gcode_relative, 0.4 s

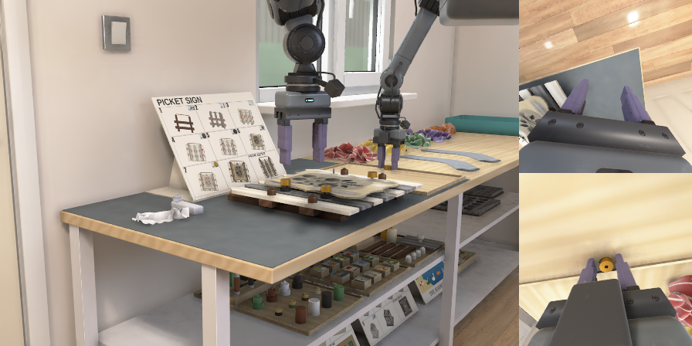R 196 -655 20, 0 1 -100, 91 -42 0, 37. L 341 235 182, 0 0 -100, 79 61 0, 60. Base. Camera 165 1299 354, 23 -95 -19, -97 -24 0

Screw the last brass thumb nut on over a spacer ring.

T1 G91 G1 X-0.2 Y0.2 Z-1.8 A0.0 B0.0 C0.0 S12.1
